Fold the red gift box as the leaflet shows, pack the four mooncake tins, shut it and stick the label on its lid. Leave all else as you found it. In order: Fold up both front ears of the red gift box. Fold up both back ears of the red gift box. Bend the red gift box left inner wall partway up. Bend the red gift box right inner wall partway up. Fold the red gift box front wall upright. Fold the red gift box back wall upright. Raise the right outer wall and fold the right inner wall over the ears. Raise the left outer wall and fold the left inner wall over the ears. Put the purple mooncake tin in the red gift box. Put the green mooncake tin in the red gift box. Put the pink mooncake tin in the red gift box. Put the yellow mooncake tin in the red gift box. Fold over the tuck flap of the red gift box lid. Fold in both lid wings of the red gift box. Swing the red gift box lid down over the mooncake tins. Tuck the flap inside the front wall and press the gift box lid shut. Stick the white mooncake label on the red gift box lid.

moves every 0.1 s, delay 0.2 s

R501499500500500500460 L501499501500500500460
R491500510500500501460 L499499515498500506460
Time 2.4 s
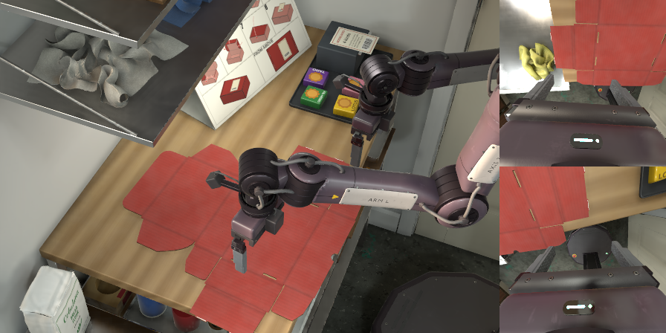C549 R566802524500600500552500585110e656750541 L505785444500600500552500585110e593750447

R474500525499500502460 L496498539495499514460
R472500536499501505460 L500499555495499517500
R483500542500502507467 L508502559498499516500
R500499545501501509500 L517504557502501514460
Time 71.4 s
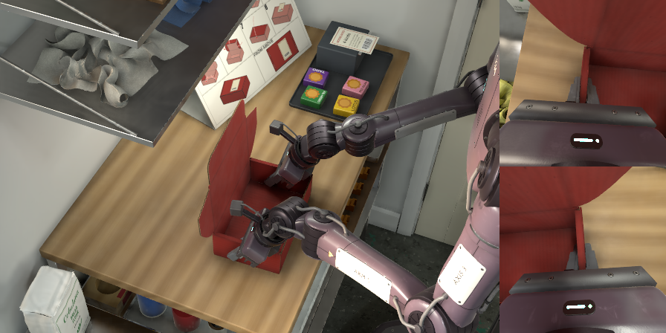C549 R511825519449584519533499594009e624755521 L491824466447583518532500595009e576755391

hold
hold
hold
hold
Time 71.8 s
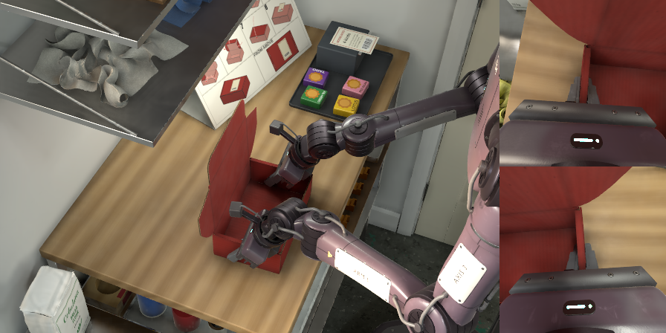C549 R511825519449584519533499594009e624756521 L491825466448584518532500595009e576755392

R502507498501499501525 L498518494499498500525
R502505498 L498513494
R502502498 L498508494
R502497498501499500540 L498502495499498500540
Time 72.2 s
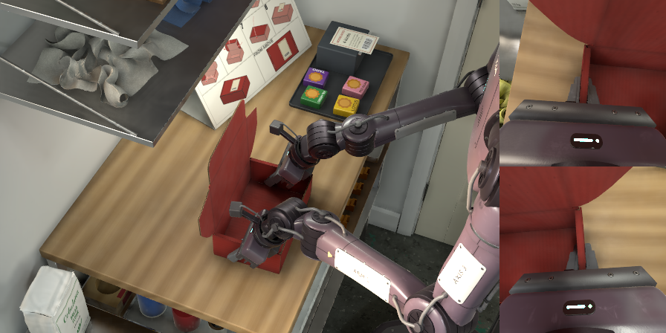C549 R511825519449584519533499594009e625756521 L491825466448584517532500595009e576755391

R505480499500499499537 L499490495499498500540
R508462500500501499500 L502476496500499500530
R518453505498506496500 L513460494499500498500
R530454512496513494500 L523455488498502496540
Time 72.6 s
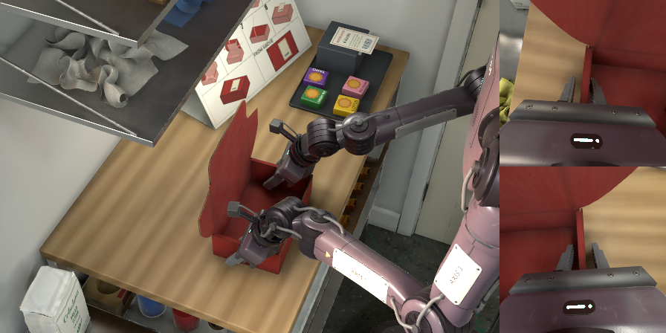C549 R512819519451585518533499594049e628756523 L490822465449585516531501595042e577755389

R538468524495524495500 L525466475500510497540
R541486536495534497530 L523482461501519500500
R534496548496538499500 L520495452502525503500e550493477
R524501556497538501500 L518502449503527504500e539490477
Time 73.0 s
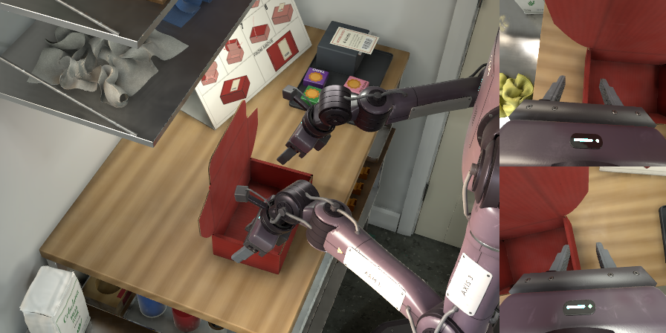C549 R525803527463589524557501582057e636754527 L499807457455587520541500591081e591754380

R516504561499536503500 L518506448503527504500e523486471
R510505563500533503500 L518505452503526504500e510484467
R508504563500532504500 L512503471502516502500
R509505562500532504500 L505501491
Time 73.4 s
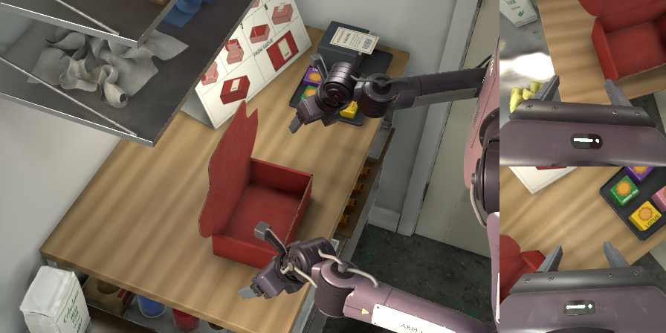C549 R535803548476590536589506545080e636753529 L506807437460583538570501571089e602750371

R509505563500532504500 L502500501500501500500
R509505563499531504500
R509507559498527502500
R510509553498522500500
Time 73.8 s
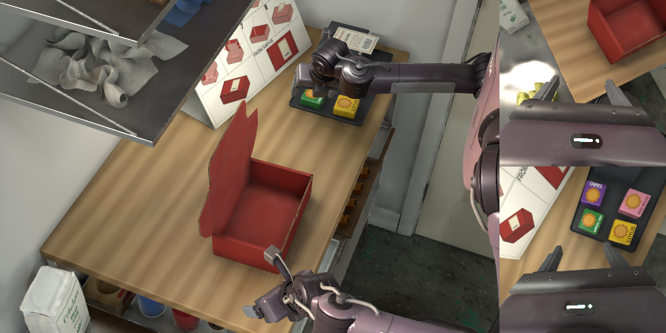C549 R538805579493589544599512492080e624753530 L509807430465582545580501560089e603747365

R510512541497513499500
R509514530495505497500
R507511519496501497500
R504505510498500499500
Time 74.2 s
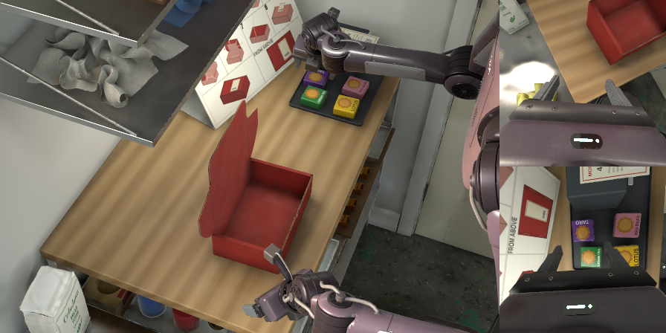C549 R542809599504591541593511465080e614752531 L509807430465582545580501560089e603747365

R502502503499499500500 L501500499
hold
R501499499500500500500
hold
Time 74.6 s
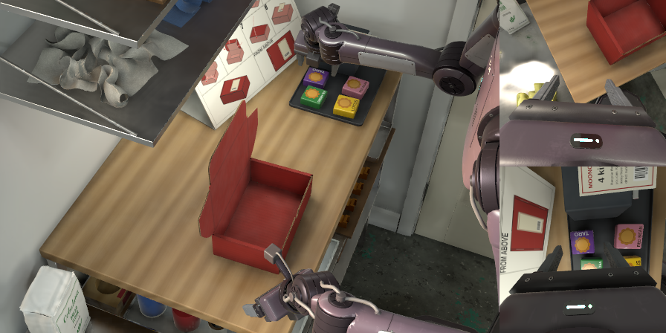C549 R543813604507593536593507464080e610750533 L509807430465582545580501560089e603747365

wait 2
R502499500
hold
R502499500
hold
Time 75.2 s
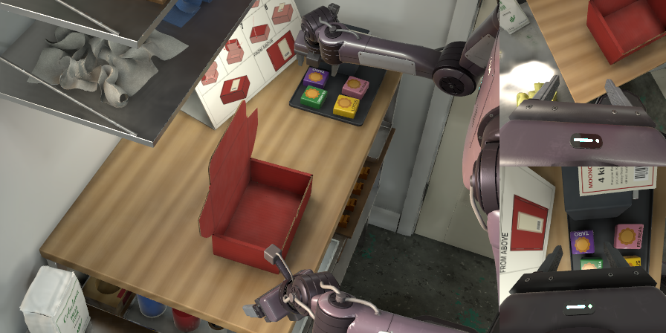C549 R544813604507593536593507464080e610750533 L509807430465582545580501560089e603747365

hold
hold
R502511504496500497492
R503522507492501494500
R502524505493501495500
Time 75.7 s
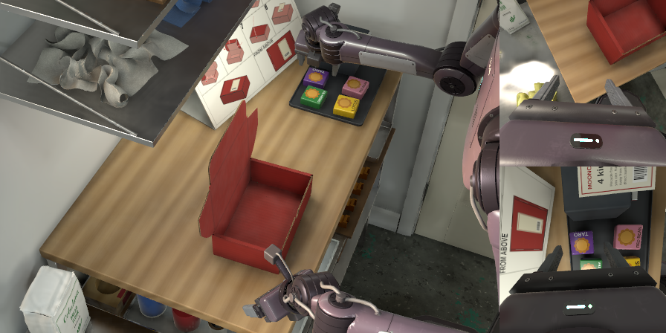C549 R544813605508593536593506464080e610750533 L509807430465582545580501560089e603747365

R501520501
R502513499
R502506499500499501478
R501502499
